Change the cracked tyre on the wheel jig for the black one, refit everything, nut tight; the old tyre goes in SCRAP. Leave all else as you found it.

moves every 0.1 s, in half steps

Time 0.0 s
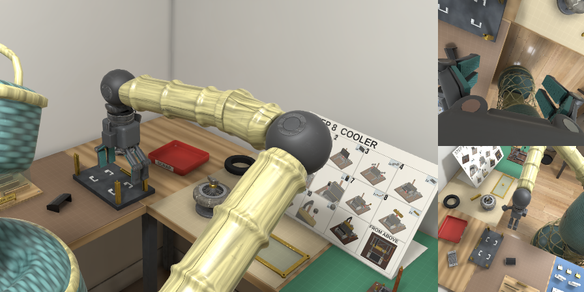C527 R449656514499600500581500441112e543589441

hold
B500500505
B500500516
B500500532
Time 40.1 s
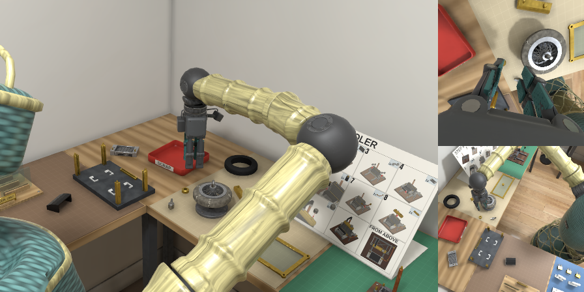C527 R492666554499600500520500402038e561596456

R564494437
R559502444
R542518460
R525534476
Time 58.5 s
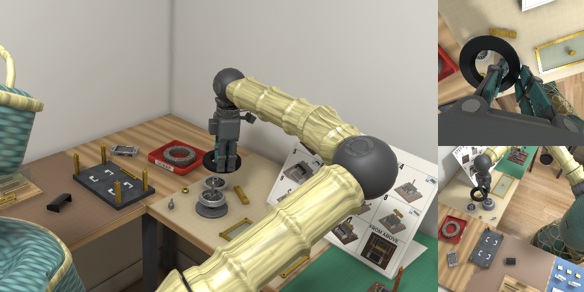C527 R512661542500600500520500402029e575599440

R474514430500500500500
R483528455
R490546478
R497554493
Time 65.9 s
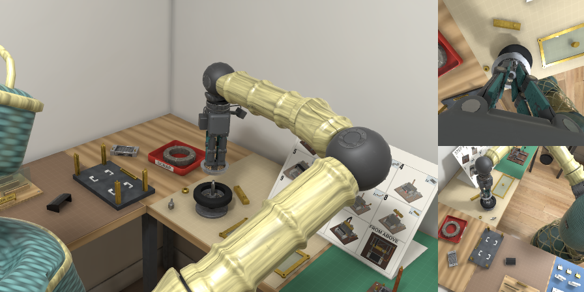C527 R506659543500600500520500402014e571596443

R500528485
R499530494
R499528498
R500524500
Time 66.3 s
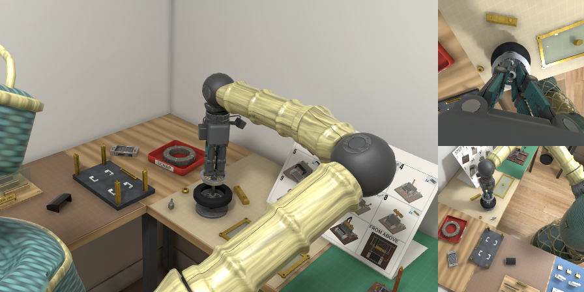C527 R506665541500600499520499402014e573598442

R500520500
R500518500
R498510501
hold
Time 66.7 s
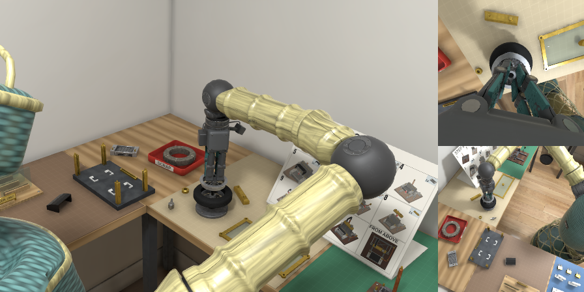C527 R506669541500600499520499402014e574599443

hold
hold
R500512500
R500524500
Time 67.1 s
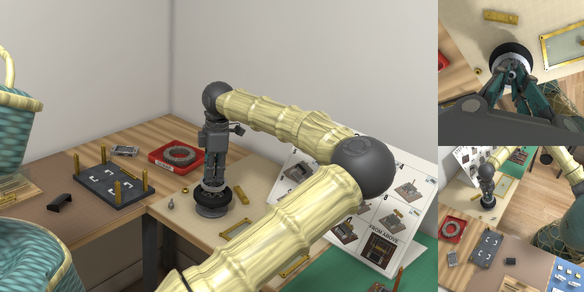C527 R506671541500600499520499402014e574600443

R500530500
R499530498
R499526498
R500520500
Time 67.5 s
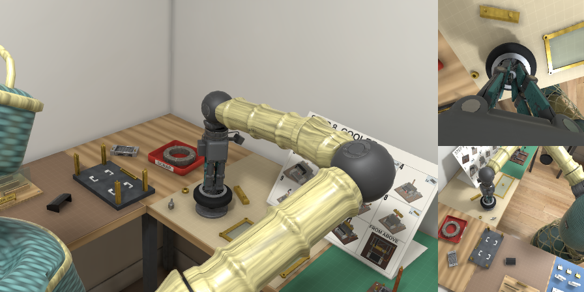C527 R506677541500600499520499402014e574602444

R500510500
hold
hold
R500502500500500500519
hold
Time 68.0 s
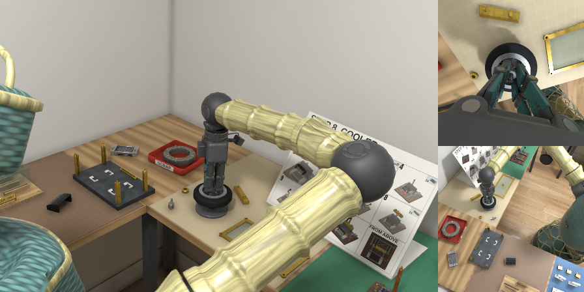C527 R506678541500600499520499402019e574602444

hold
hold
R497492499
R497484499
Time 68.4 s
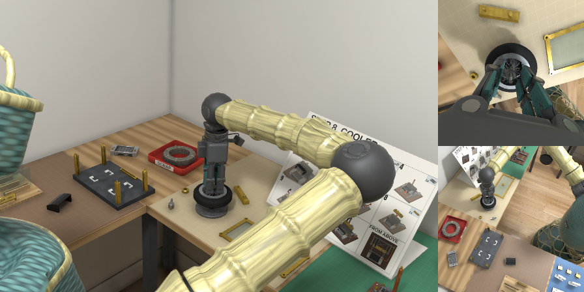C527 R506677541500600499520499402033e574602444

R500468500
R500450500
R493446505500500500503
R484456513500500500503
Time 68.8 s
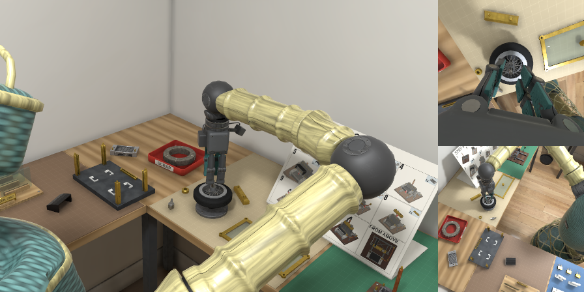C527 R506668542500600499520499402034e573599443

R469474529500500500507
R453492542
R441504554500500500506
R433510562
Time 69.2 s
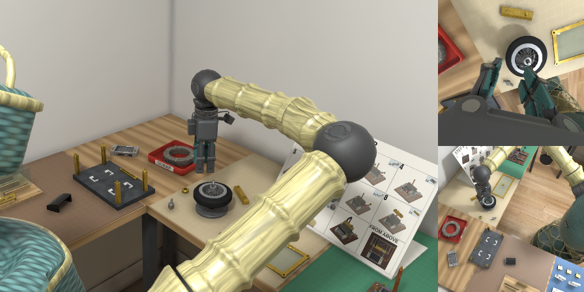C527 R497665550500600499520499402048e564596452

R438526557500500500504
R452548545
R469564529
R485572515
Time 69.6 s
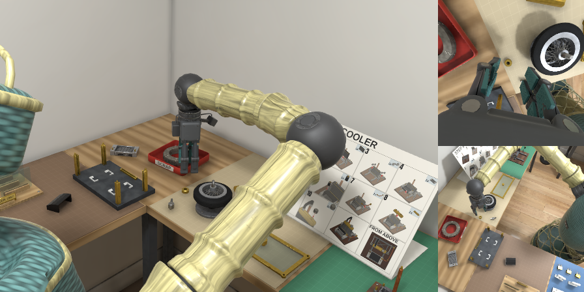C527 R486675560500600498520498402052e555599464

R493564505
R496544502
R499522498
hold
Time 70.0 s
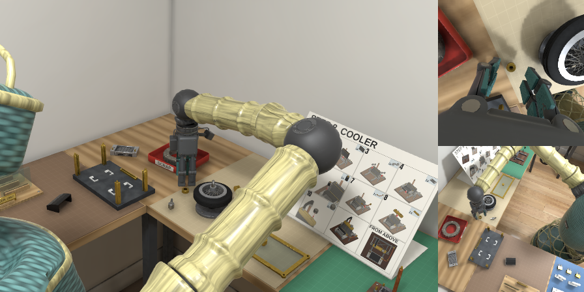C527 R485685561500600499520499402052e555603467

hold
R500500500
R502500499
hold
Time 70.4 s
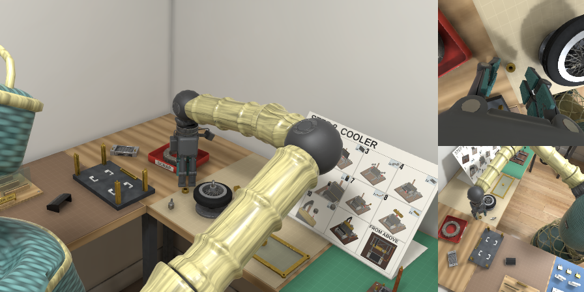C527 R485685561500600499520499402052e555603467

R500500500502500499491
R500510500
R500522500500500500490
R500530500
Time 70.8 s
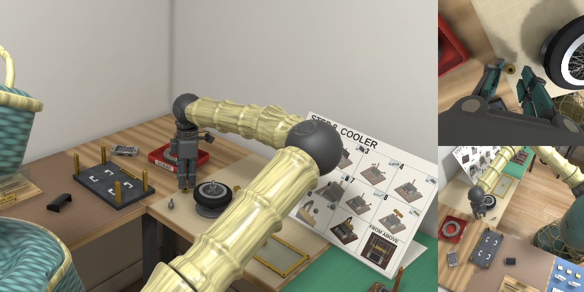C527 R486688561500600499520500402037e556604467

R498534501
R497532499
R499524498
R498512501
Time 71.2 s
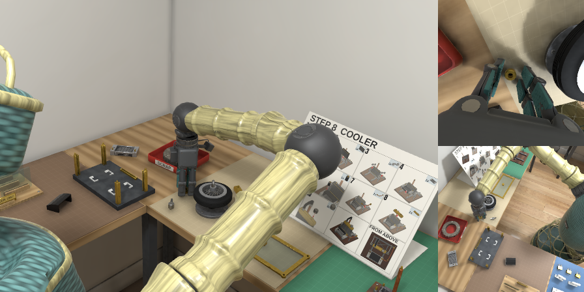C527 R485695561500600499520499402037e556607468

hold
hold
R499498498500500500463
hold
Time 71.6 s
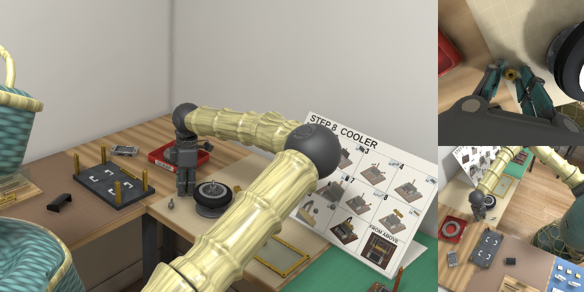C527 R485695561500600499520499402026e556607469

hold
hold
hold
hold
R500488500
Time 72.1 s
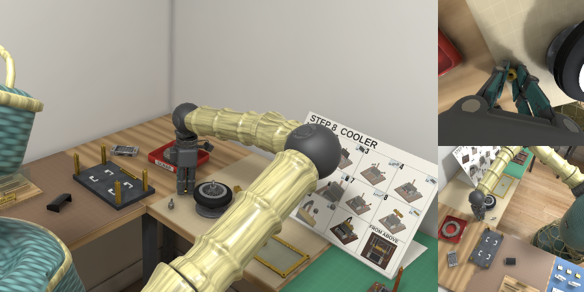C527 R485694561500600499520499402018e556607469

R500472500
R500448500
R499426498
R501410497
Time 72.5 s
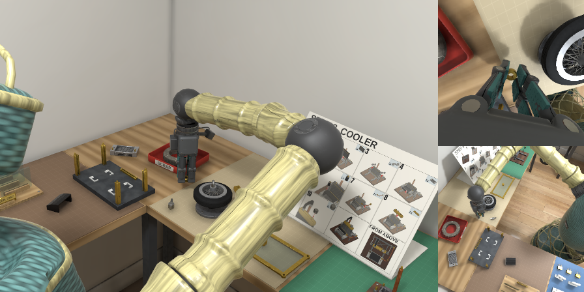C527 R485682561500600500520500402018e555603466

R504406494
R517414484
R532430469
R551454452
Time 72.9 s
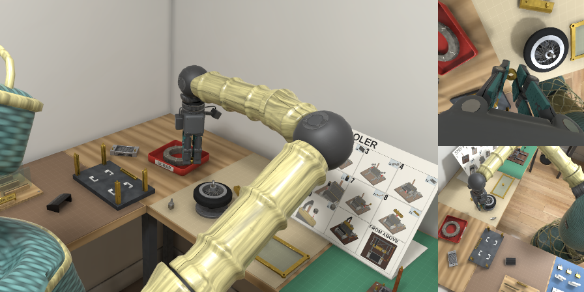C527 R491664556500600500520500402018e558596459

R564476442
R563492440
R559500444
R542510460
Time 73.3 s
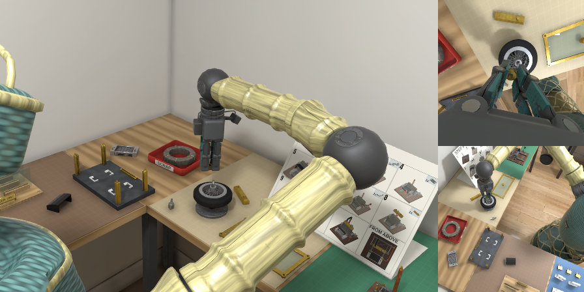C527 R504663543499600500520500402018e570596445

R525520476
R512528488
R505530496
R500528500
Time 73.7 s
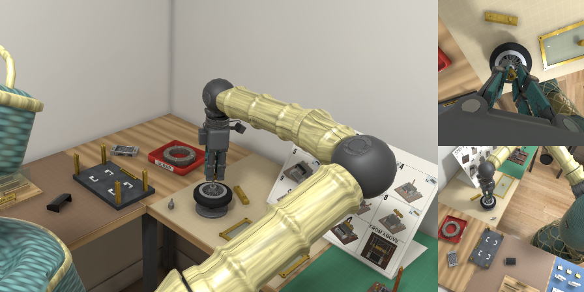C527 R507669541500600499520499402018e573599442

R498524501
R497522499
R499520498
R498520501
